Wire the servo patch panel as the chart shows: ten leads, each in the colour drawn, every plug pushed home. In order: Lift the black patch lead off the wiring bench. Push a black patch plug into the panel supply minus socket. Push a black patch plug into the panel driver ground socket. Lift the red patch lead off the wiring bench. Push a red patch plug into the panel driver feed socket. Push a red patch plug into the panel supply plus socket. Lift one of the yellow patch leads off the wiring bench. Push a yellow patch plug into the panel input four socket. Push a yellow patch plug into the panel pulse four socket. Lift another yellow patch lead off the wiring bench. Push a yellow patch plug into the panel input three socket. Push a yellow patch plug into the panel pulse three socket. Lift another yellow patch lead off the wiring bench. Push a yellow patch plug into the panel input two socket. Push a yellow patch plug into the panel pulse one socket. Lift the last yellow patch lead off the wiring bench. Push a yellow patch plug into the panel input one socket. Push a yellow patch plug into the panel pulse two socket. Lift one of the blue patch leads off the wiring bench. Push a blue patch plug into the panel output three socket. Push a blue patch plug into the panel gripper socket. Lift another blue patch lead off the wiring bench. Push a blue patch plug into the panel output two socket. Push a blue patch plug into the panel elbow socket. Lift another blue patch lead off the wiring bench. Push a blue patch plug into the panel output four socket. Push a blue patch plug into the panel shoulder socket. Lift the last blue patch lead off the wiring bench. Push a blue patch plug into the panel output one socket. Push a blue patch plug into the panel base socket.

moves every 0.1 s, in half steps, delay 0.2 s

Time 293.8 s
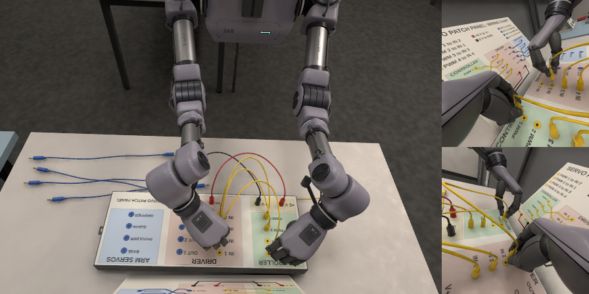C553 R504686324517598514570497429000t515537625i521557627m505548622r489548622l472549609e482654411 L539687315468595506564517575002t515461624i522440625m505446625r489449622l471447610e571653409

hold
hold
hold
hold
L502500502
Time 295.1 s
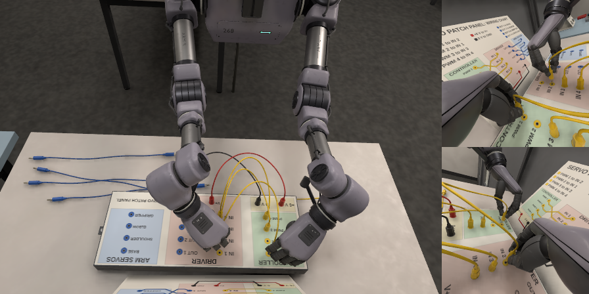C553 R504687323517597514570498429000t515537625i521557627m505548622r489548622l472549609e482653411 L539687315470595506564516575002t515461624i522440625m505446625r489449622l471447610e570652409

R500508500 L502508500
R500508500 L502506500
R500508500 L500506500
R500506500 L500508500
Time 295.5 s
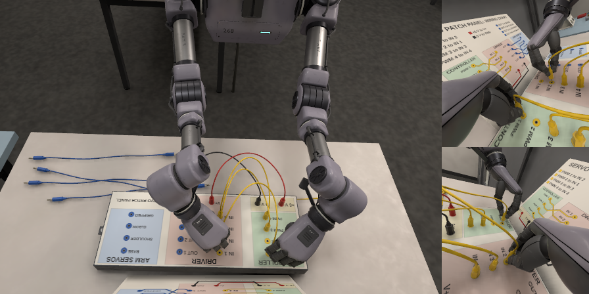C553 R504689323517597514570498429000t515537625i521557627m505548622r489548622l472549609e482653411 L539689315470595506564516575002t515461624i522440625m505446625r489449622l471447610e570653409

R500506500 L500508502
R500504502
hold
hold
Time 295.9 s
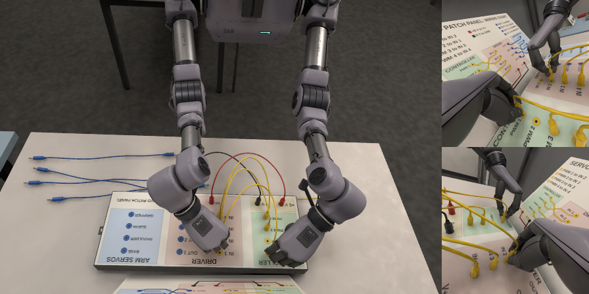C553 R504690323517597514570498429000t515537625i521557627m505548622r489548622l472549609e482653411 L539690315469595505564516575002t515461624i522440625m505446625r489449622l471447610e570653409

hold
R500508504t506527488i498473487m500499499 L500508504t504476489i498520492m500508496
R500514506t506528487i498472486m500498499 L500514506t504474488i498520491
R498516508t506529487i498470486m500497499r500499500 L502518508
R498518508 L502520510
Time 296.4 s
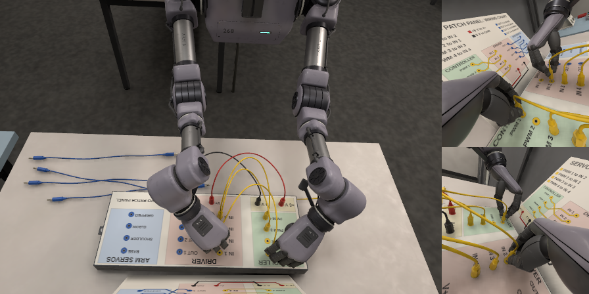C553 R504690323517597514570498429000t515538625i521557627m505548622r489548622l472549609e482654412 L539690315469595505564516575002t515461624i522440625m505446625r489449622l471447610e570653409

R498518508 L500520510m500509496
R498520510 L500524512
R498522512 L502526512
R498524512 L502528512
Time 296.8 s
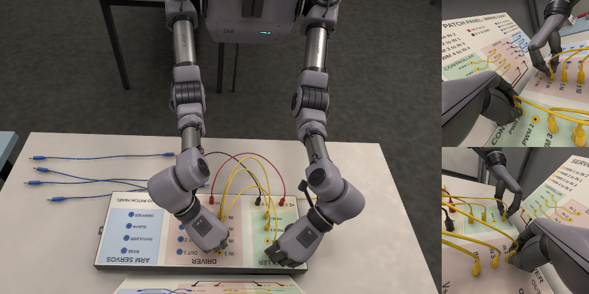C553 R504692323518597514570497429000t514538624i521557627m505547622r489547622l472549609e482656412 L539692315469595505564517575002t515460623i522440625m505446625r489449622l471447610e570655410

R498526510 L500530514
R498526512 L500530516
Lt504473486i498518493
hold
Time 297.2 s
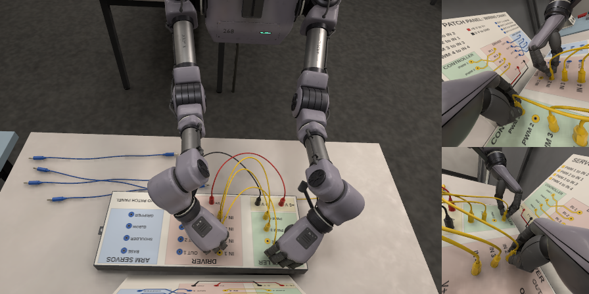C553 R504693323518597513570497429000t514538624i521557627m505547622r489547622l472549609e482656413 L539693315469595504564517575002t515459623i522440625m505446625r489449622l471447610e570656411

hold
R500516510 L500516512t503475488i498520493m500510495
R500512510t506521492i498478491 L500512510t502481492i499515495m500508496
Rt502507498i499492498m500499500 Lt501494498i500506499m500503499
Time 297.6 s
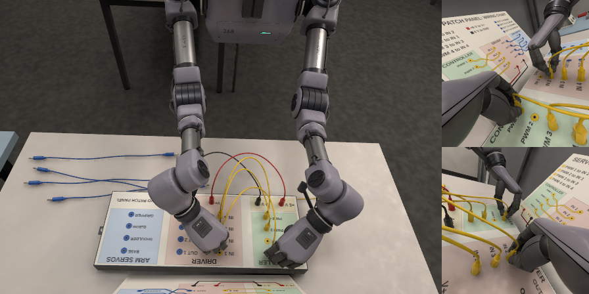C553 R504693323518597513570497429000t514538624i521557627m505547622r489547622l472549609e482656413 L539694315469595504564518575001t516458622i522438625m505445626r489449622l471447610e570656411

R500512508t500499500i500501500m500501500 L500510508t500501500i500500499m500500499
R500512508502500500500r500501500l500501500 Lm500499500r500499500l500499500
Rt500499500i500503500m500502500r500502500l500502500 L498510508t500501500i500500499m500499500r500498500l500498500
Rt500499500i500501500 Lt500501500m500499500r500498500
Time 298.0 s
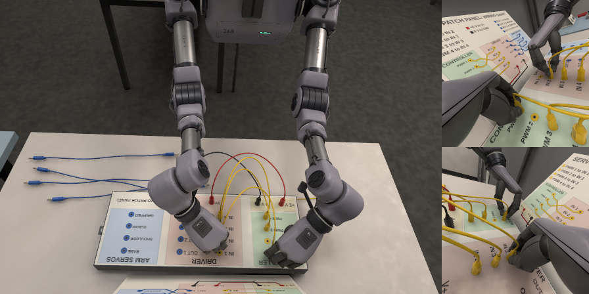C553 R504693324518597514570497429000t514538624i521559628m505547622r489547622l472549609e482656413 L539694315469595505564517575003t516459623i522437626m505444626r489449622l471447610e570655410

Rt500497500i500503499m500505501r500504500l499504500 Lt500504500i500499500m500497500r500496500l499496500
Rt501494500i501506498m500510502r499507500l499507500 Lt500508501i500495500m500492500r499492500l499495500
Rt501491500i501509497m500514503r499512500l497516501 Lt500509501m500490500l498492500
Rt501495500i501509496m500516504r499509500l497512500 Lm500492499r499492500
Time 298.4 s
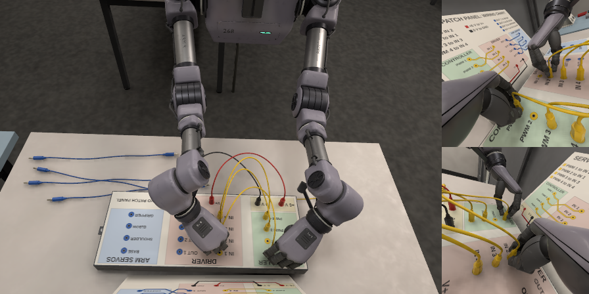C553 R504694324518597514570498429004t513535625i522560628m505548621r489549622l471551609e482656413 L539694315470595505564516575007t515461623i522435626m505442626r489447622l470445609e570655410

Ri500503498m500519504r499508500 Lt500504501i500501500m500497500r499494500l499494500
Ri500498500m500516503r499506500 Li500503500m500501500l499496500
R502498500i500496502m500504501l500501500 L502498500i500503500m500503501
R498486498m500495500 L502488500i500503500m500503500
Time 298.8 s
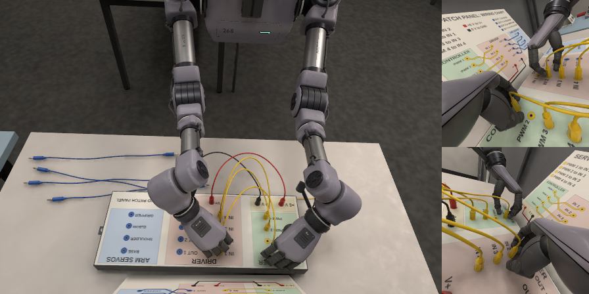C553 R504695324518597514570498429024t514528625i523569624m505565625r488561622l468565609e481656413 L539695316470595506564516575023t515469624i522431626m505432625r488437622l469437610e570655410

R496470496t500497500i500502501m500497500r500505500l499504500 L502472498t500503500i500500499m500499500r500497500l499498500
R494446496t500495500i500504500m500501500r500505500l499505500 L506446494t500506500i500496500m500495500r499494500l499495500
R492422494 L510422494m500495500
R490406494r500502500 L510406496i500497500
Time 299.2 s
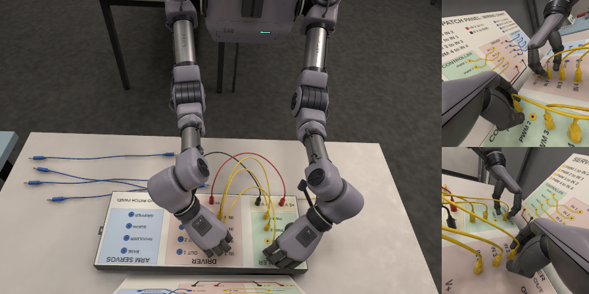C553 R504692324518597514570498429024t515528625i522566626m505568626r488566622l468566609e481655412 L539692316470595506564516575022t515471624i522433626m505435626r488435622l468434610e570655410

R488400498l500501500 L510400496
R488398500 L512398498
R488400502 L514400502
R486402504 L514402504
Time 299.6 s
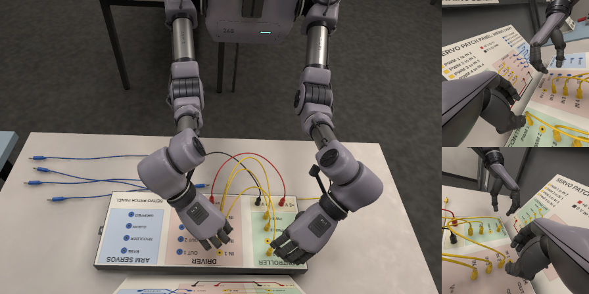C553 R501672323518597514570498429031t514524625i523570626m505570626r487570622l467570609e480648409 L541672315470595505564516575031t515476624i523430625m505430626r487429622l467429610e571649407

R486416504 L514416504
R490436504 L510436504
R494464504 L506464504
R498486504 L502484504
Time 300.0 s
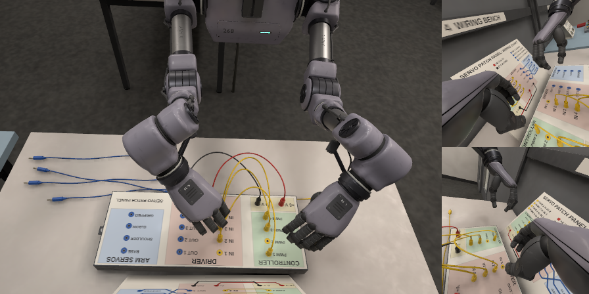C553 R498651324518597514570498428032t514524625i523570626m505570626r487570622l467571609e478638405 L544651316470595505564516575031t515476624i523429625m505430626r487429622l467429610e573640404

R500496502
hold
hold
hold
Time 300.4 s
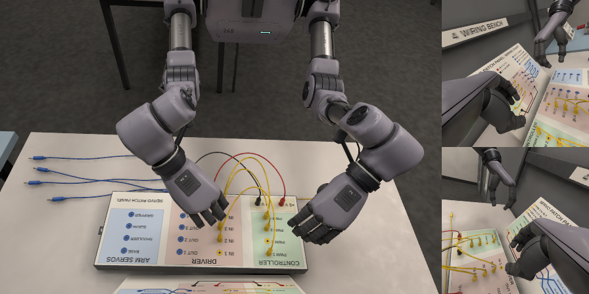C553 R498646325518597514570498429032t514524625i523570626m505570626r487570622l467571609e478636405 L545646316470595506564516575031t515476624i523429625m505430626r487429622l467429610e573638403

Lt500504501i501495502m500504498r500501500
Lt499515502i501484503m500517486r501513493l501505499
Lt500525501i503474501m500523469r502528475l505524488
Lt500527499i502474498m500519460r502527459l506533469
Lt501522497i502482497m500510468r500515456l504524458
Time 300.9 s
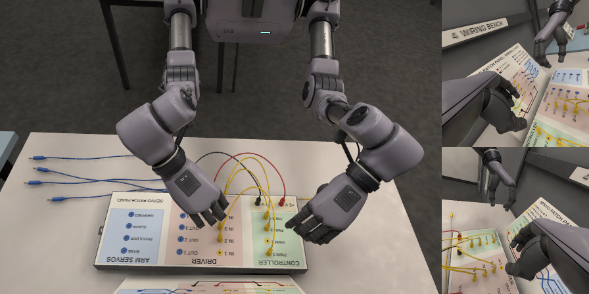C553 R498646325518597514570498429032t514524625i523570626m505570626r487570622l467571609e478636405 L545646316470595506564516575040t515486626i524418628m505442616r488438617l468433609e573638403

Lr500504474l501509466
Lt500506498m500502493r500500487
Lm500500495r500500495l500501494
Ll500499497
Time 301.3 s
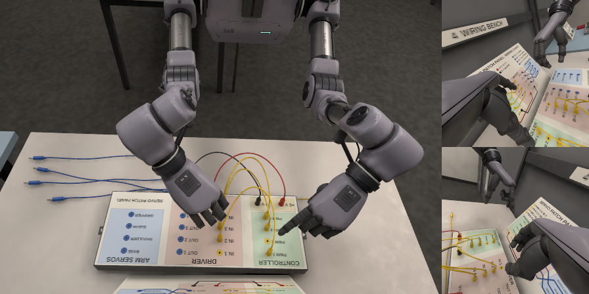C553 R498646325518597514570498429032t514524625i523570626m505570626r487570622l467571609e478636405 L545646316470595506564516575069t515511623i526397625m505457578r489460570l473463564e573638403

L506502500500498498500t500492502i500504501m500499498
L512506502500494496500t500488502i500507501
L526510504500488490500t500486501i499509500
L540516508500482484500t500488497i500506499
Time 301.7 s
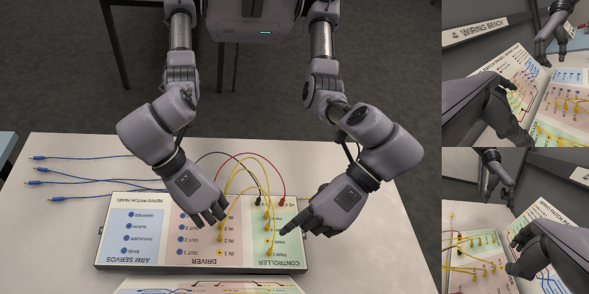C553 R498646325518597514570498429032t514524625i523570626m505570626r487570622l467571609e478636405 L546647316470595505563515576065t515508624i525401626m505457574r489460566l473462560e573638403

L554522511502478482500t500490492
L560524515502472480500t500491488i500504496
R500500500 L562522521500470480500t500491487i500507493
L562524527500468482500t500490491i500509488
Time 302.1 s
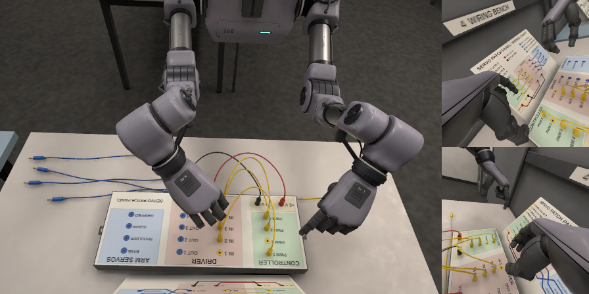C553 R498646325518597514570498429032t514524625i523570626m505570626r487570622l467571609e478636405 L556651318481598502553509584044t516492620i524409626m505457574r489460566l473462560e573644405

L562524531500466484500t500490496i500509487
L558524535500466486500t500490499i500509491
L556526539500466488500t500494500i499509496
L556530547500466490500i499510499
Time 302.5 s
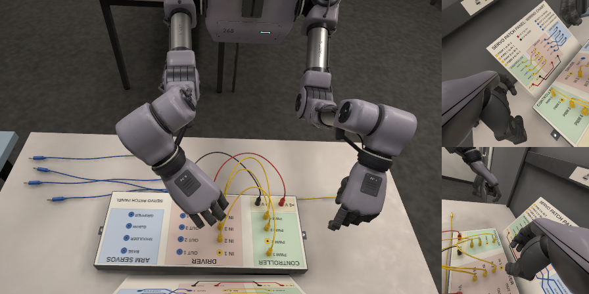C553 R498646325518597514570498429032t514524625i523570626m505570626r487570622l467571609e478636405 L569655323492600498534504594027t516481609i524421614m505457574r489460566l473462560e573655410

R500500500 L555534555500464492500i500505500
L553540561500464494500i500505500
L547550570500466496500i500503500
L541560574502468498500t500499500
